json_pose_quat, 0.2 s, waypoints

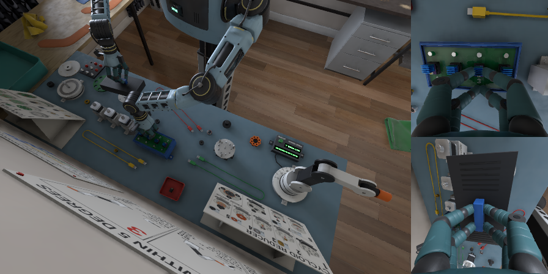R 377 -238 981, 24 16 -96, -92 -29 -28, 9, tips 18 -14 130, 19 12 130, -19 12 130, -19 -13 130. L 484 12 858, 10 11 -99, 19 -98 -9, 7, tips 19 10 129, 19 -14 130, -19 -4 130, -19 6 130. Base. Camera 628 463 1684, -32 -24 -92, -59 80 0
{"right": {"position": [0.377, -0.238, 0.981], "rotation": [0.135, -0.801, 0.581, -0.052], "gripper": 0.009, "thumb": [0.018, -0.014, 0.130], "index": [0.019, 0.012, 0.130], "middle": [-0.019, 0.012, 0.130], "ring": [-0.019, -0.013, 0.130]}, "left": {"position": [0.484, 0.012, 0.858], "rotation": [0.052, -0.993, -0.094, -0.055], "gripper": 0.007, "thumb": [0.019, 0.010, 0.129], "index": [0.019, -0.014, 0.130], "middle": [-0.019, -0.004, 0.130], "ring": [-0.019, 0.006, 0.130]}, "base": [0.000, 0.000, 0.000]}

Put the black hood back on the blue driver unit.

{"right": {"position": [0.376, -0.238, 0.982], "gripper": 0.000, "thumb": [0.018, 0.014, 0.116], "index": [0.019, -0.032, 0.085], "middle": [-0.019, -0.033, 0.086], "ring": [-0.019, 0.032, 0.091]}, "left": {"position": [0.483, 0.013, 0.863], "rotation": [0.053, -0.993, -0.094, -0.056], "gripper": 0.011, "thumb": [0.019, 0.013, 0.129], "index": [0.019, -0.017, 0.130], "middle": [-0.019, -0.007, 0.130], "ring": [-0.019, 0.009, 0.130]}}
